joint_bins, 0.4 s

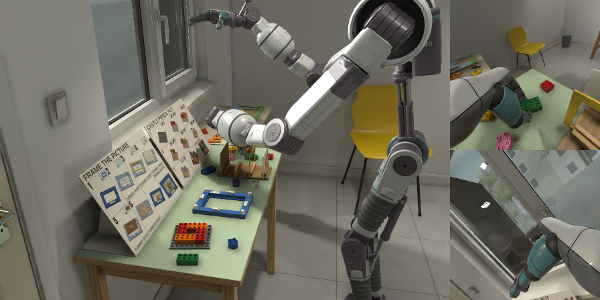R joints 55 20 -11 92 74 -55 43, 822 -79 1348, 7 98 -21, 98 -3 19, 119, tips 21 -14 152, 30 130 154, 6 130 155. L joints 45 12 -41 66 73 -89 -62, 591 -30 762, -33 1 -94, 14 99 -4, 12, tips 21 -34 153, 23 -80 154, 9 -54 87. Torso joints 558. Camera -134 1556 1510, 44 -81 -38, -89 -46 -3

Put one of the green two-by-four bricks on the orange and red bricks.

128 128 128 128 128 128 128 255 128 128 128 128 128 128 128 128 128 128 130 129 137 129 124 135 0 128 129 129 128 128 128 128 128 125 128
